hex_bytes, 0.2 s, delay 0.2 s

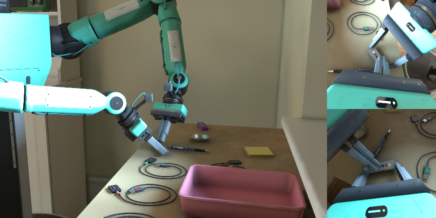R -16 371 1110, 66 72 20, 28 0 -96, 80. L -9 351 1128, -29 77 -57, -89 1 46, 1. Camera 392, 0 22 98, 100 0 0

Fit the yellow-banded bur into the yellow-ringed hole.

8008008008008008005E07DE80481B800800800FFF
